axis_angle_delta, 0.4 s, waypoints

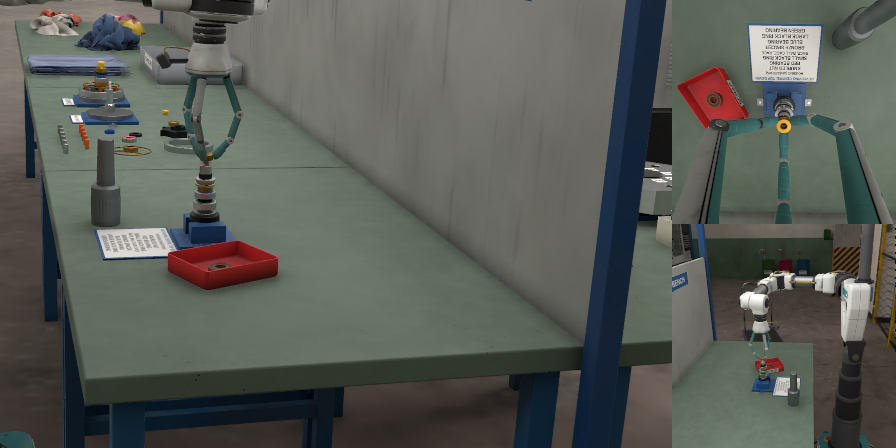R 460 -8 170, 0 0 -100, 55 83 0, 19, tips 0 -16 198, 14 8 199, -14 7 198. Base. Camera -57 -1966 610, 36 89 -27, 93 -36 5

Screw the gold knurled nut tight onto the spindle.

position: 0.0 0.0 -0.8; rotation: 0.44 -0.89 -0.14 0.1; gripper: 0.5; thumb: 0.0 0.6 -0.2; index: -1.1 -0.5 -0.4; middle: 1.0 -0.5 -0.3
base: 0.0 0.0 0.0
